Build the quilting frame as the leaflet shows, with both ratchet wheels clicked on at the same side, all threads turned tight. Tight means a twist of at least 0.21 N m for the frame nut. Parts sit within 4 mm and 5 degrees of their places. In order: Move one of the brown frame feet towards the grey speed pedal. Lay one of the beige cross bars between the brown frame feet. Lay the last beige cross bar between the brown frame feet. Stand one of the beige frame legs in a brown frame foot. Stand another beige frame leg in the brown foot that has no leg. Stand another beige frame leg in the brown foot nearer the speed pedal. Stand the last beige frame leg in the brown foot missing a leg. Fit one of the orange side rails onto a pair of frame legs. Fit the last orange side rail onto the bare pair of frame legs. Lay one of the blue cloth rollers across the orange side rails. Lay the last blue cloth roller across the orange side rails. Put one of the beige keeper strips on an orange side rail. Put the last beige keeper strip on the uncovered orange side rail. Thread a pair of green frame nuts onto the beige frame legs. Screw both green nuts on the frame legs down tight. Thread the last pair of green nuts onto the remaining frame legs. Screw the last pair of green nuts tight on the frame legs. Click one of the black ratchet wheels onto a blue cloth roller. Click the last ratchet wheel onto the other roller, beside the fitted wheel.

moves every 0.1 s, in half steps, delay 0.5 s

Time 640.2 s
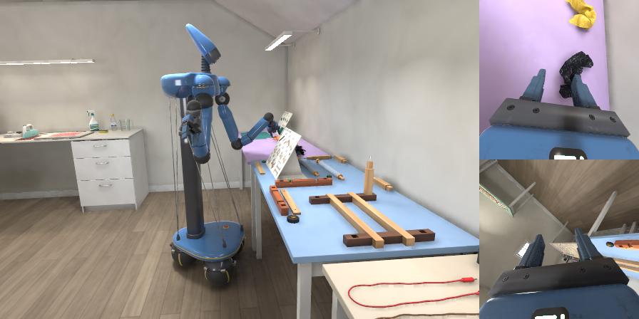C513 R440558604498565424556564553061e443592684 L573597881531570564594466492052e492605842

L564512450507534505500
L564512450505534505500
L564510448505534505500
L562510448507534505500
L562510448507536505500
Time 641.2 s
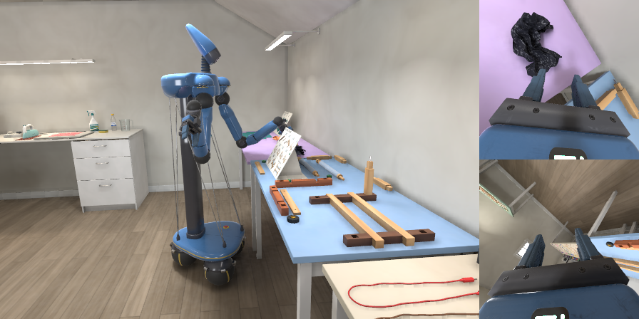C513 R440558604498565424556564553061e443592684 L606602856557568546576480438052e502601837

L560512446507534505500
L558512446507534505500
L556512445508534503500
L556512445508534503500
L554510447505534505500
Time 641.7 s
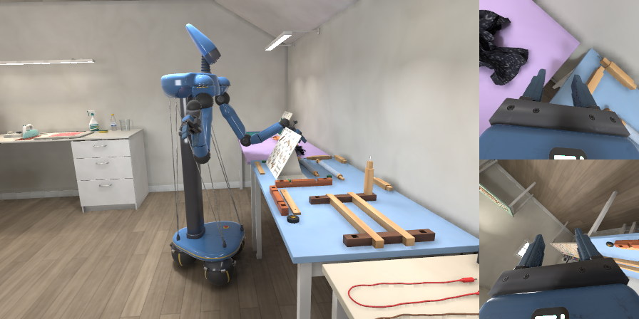C513 R440558604498565424556564553061e443592684 L623606841566568531552488415052e510597835

L547510450505532505500
L536508461506526503500
L526504473504518501500
L514500486
L503500496500502500500
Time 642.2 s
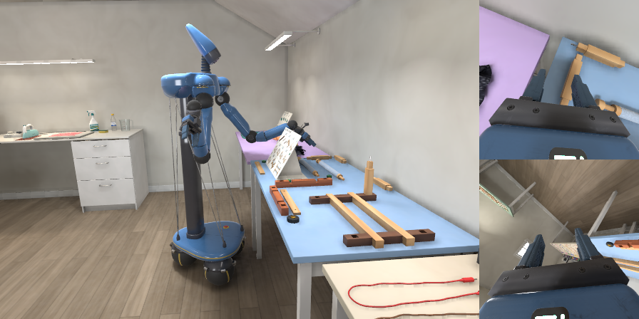C513 R440558604498565424556564553061e443592684 L639610826570570514523496403052e521590832

L500500500
hold
hold
hold
L494516497500502500500
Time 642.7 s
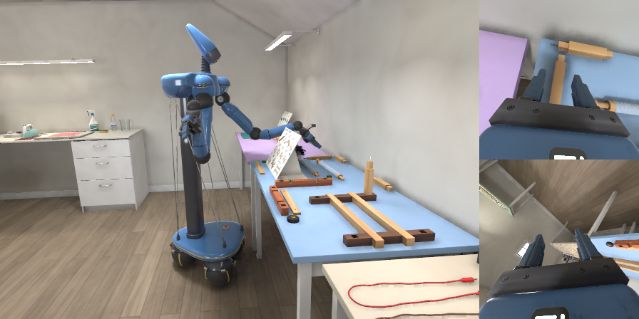C513 R440558604498565424556564553061e443592684 L647611817571571504506500400052e528584830

L491536493
L493548495
L496552497
L498550500
L500542500
L500534500
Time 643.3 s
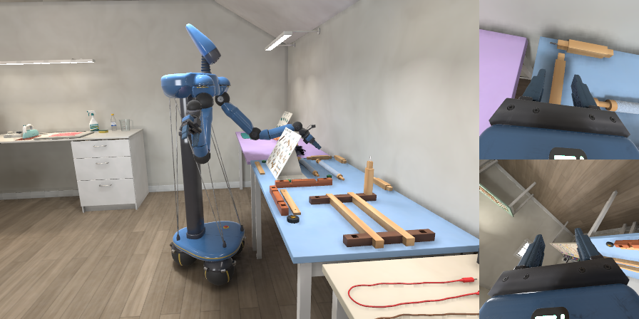C513 R440558604498565424556564553061e443592684 L646614817571571503505500400052e528584830

L500526500
L500514500
hold
hold
L498498500500500500460
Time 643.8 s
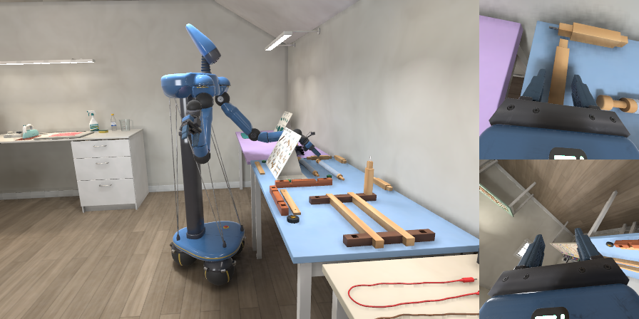C513 R440558604498565424556564553061e443592684 L646627816570571504505500400052e526586830

L498498500500500500460
L500500500500500500460
L500500500500500500460
L500498500500500500469
hold
hold
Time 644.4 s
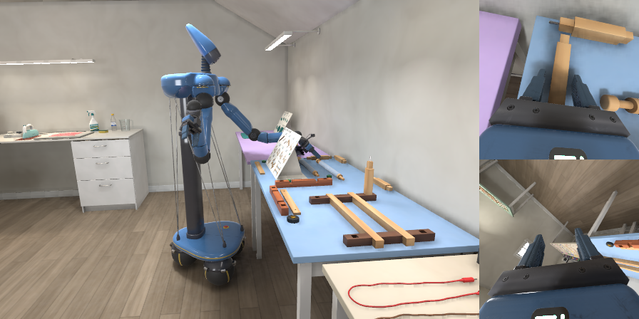C513 R440558604498565424556564553061e443592684 L645630816571571503505500400052e526586830

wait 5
L502498500
hold
L500498500
hold
hold
L498480500
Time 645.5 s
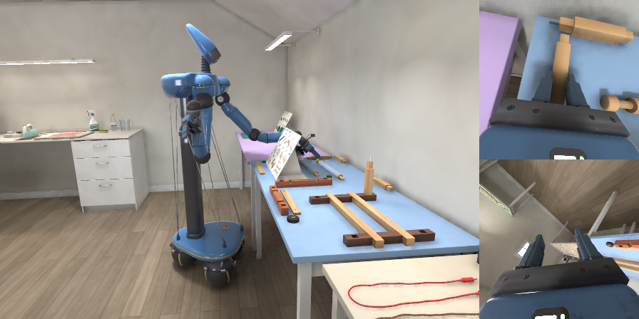C513 R440558604498565424556564553061e443592684 L646630816570571503505500400029e526586830

L500460500
L500440500
L500428500498498502500
L500442498489492509500
L501464496480484513500
L501476492477480517500
L500476488477480519500
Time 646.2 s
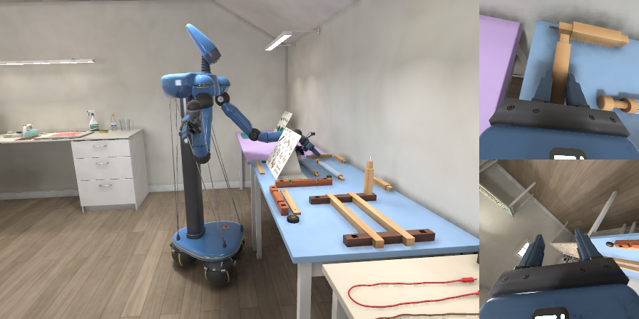C513 R440558604498565424556564553061e443592684 L646626816570571503505500400029e526586830

L499472482477480519500
L495472477475480519500
L494470471477478519500
L494468469477478517500
L495468465477478517500
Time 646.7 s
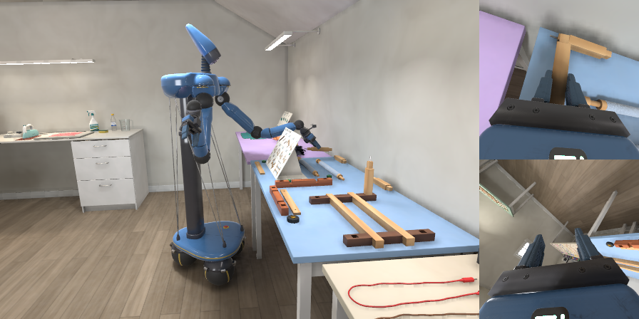C513 R440558604498565424556564553061e443592684 L646612815563577501515489402029e531581829

L493470463479478519500
L491468462479478519500
L491466460477478519500
L491466460477476519500
L489466460479476519500
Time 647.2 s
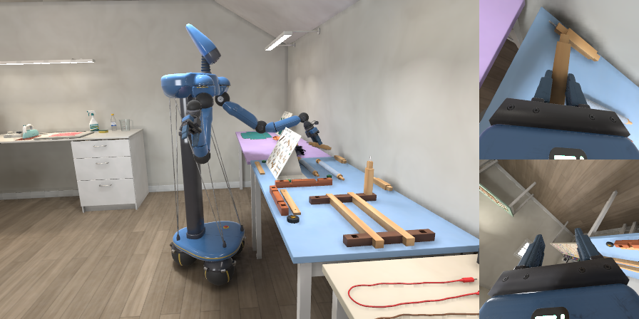C513 R440558604498565424556564553061e443592684 L645605808549587494538472412029e539571827

L489466460479478517500
L489466460479478517500
L489466460479478519500
L491466462479480517500
L492472469484484514500
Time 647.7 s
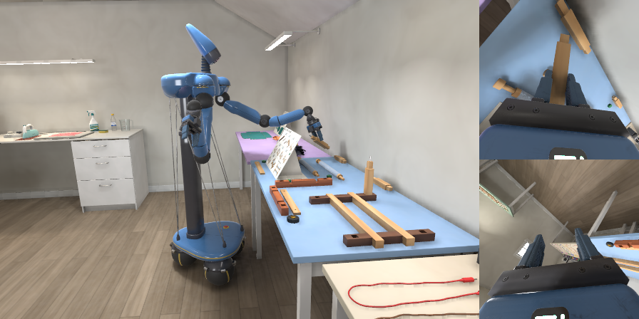C513 R440558604498565424556564553061e443592684 L643596797535592484562465430029e546559824

L493480479488488510500
L495490489
L500496498498498502500
L500498500
hold
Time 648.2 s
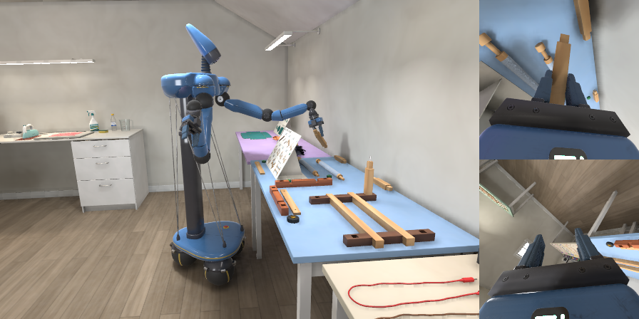C513 R440558604498565424556564553061e443592684 L640587786523593472581466452029e550548821

hold
B501497500
B504494499
B507489498
B509485496
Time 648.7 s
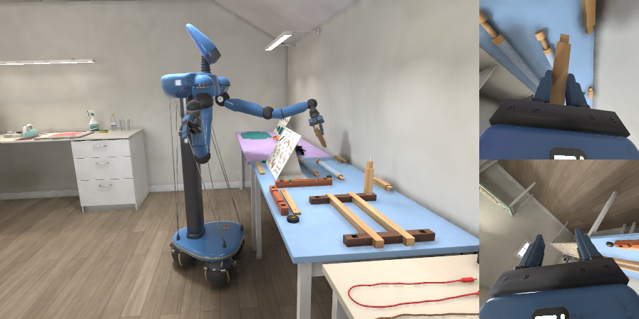C513 R440558604498565424556564553061e443592684 L639584783520593468585468459029e551545821

B512481496
B515477495
B517473495
B519470494
B522466493
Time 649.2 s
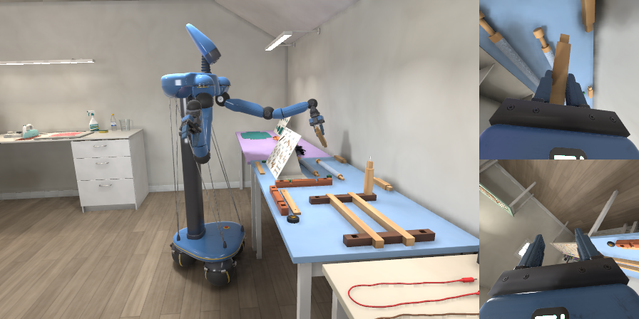C513 R440558602497565424556564552061e443592681 L640584781520593468585467459029e552545818

B524462492
B526459491
B527456491
B529454490
B531451490
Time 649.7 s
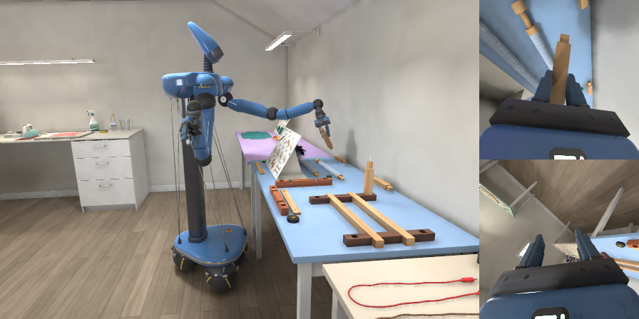C513 R442558587496565424557564551061e447592666 L645585761519593468584468457029e558545800

B532448489
B533446489
B535445489
B536444488
B536442488
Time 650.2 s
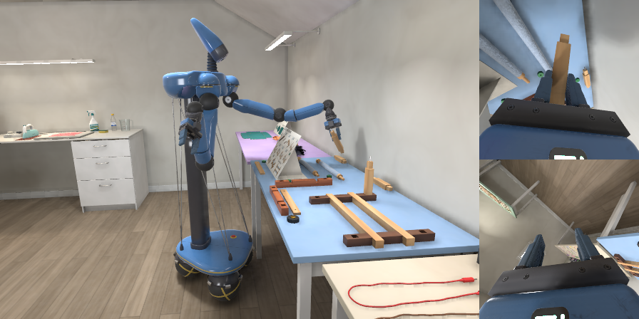C513 R444558561493565424559564549061e452592640 L654585728518593467583468454029e568545770

B536441488
B537441488
B537441488
B537441488
B537441488
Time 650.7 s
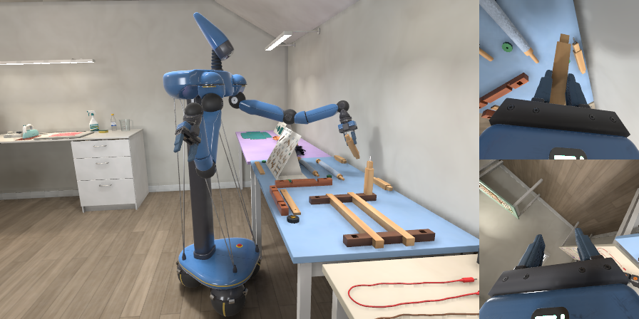C513 R446559527490565424561564547061e457592606 L663585685517593466581468451029e579545731

B537442487
B536443488
B535444489
B533446489
B532448489
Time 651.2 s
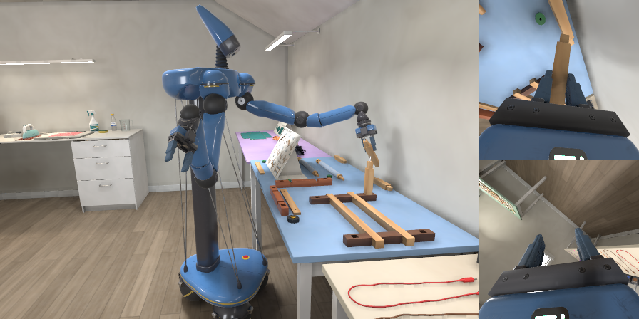C513 R446559490486565425563564544061e461592569 L670585638515593466578468447029e588545688

B531450489
B530452490
B528455491
B527458492
B525462492
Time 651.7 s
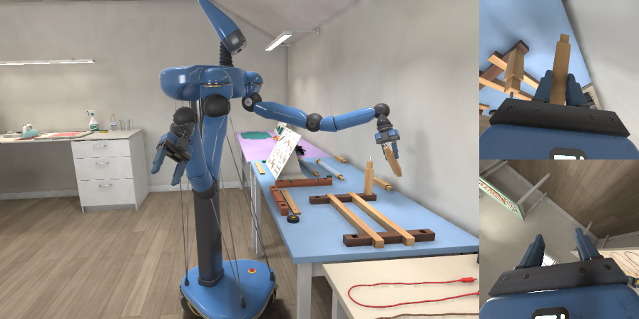C513 R445559454483565426565564541061e463592532 L675585592513593465576468443029e596545646

B522465492
B519469493
B518472494
B516476495
B513480496
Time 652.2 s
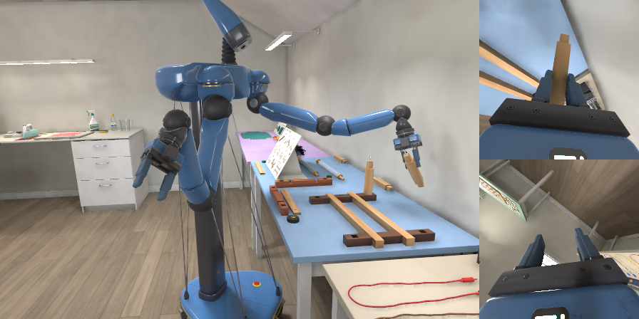C513 R442559425480565427567564538061e464592503 L678585554512593465574468440029e601545611

B510484497
B507488498
B505492498
hold
hold
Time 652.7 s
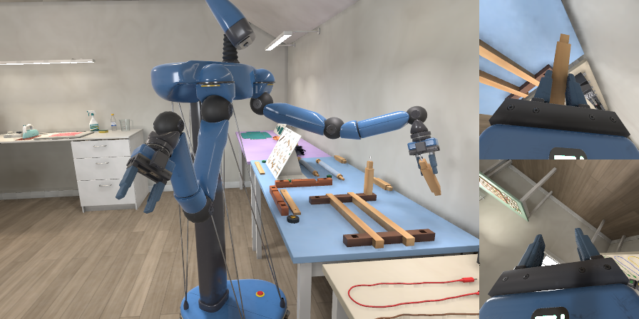C513 R440559407478565427568564537061e463592483 L679584529511593464572468439029e603545588

hold
hold
hold
hold
L493504493497494504500
